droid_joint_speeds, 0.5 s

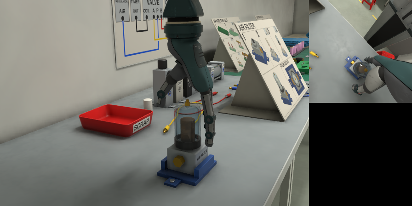R joints -24 75 118 -14 -171, 364 112 124, 58 16 -80, -77 -21 -60, 96, tips 14 27 125, 25 133 108, 4 143 112. Torso joints 980. Camera -24 538 297, 69 -68 -27, -71 -70 -3

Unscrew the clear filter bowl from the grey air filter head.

[0.02, -0.01, -0.04, 0.05, 1.26, 0.00, 0.001, -0.002, 0.000, 0.000, 0.000, 0.000, 0.000, 0.000, 0.000, 0.000]
